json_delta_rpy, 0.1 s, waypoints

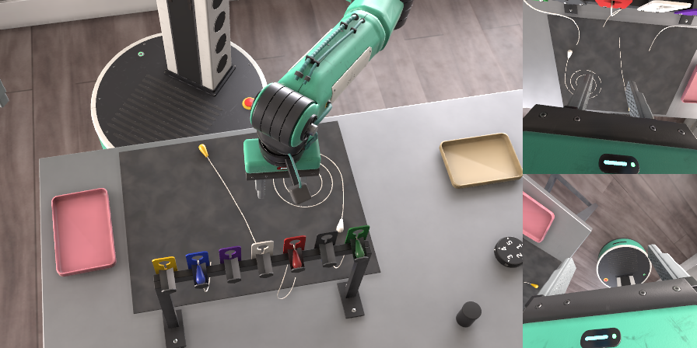R 625 37 216, 0 0 -100, 0 -100 0, 110. L 559 626 243, 0 1 -100, 55 -84 -1, 50. Camera 1054 847 1225, -44 -23 -87, -48 88 1

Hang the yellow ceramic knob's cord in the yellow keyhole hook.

{"right": {"position": {"x": 0.9, "y": 0.2, "z": -0.6}, "rotation": {"roll": 0.1, "pitch": -0.1, "yaw": 0.0}}, "left": {"position": {"x": -39.4, "y": -60.5, "z": -34.2}, "rotation": {"roll": -0.5, "pitch": 0.1, "yaw": -40.0}}}
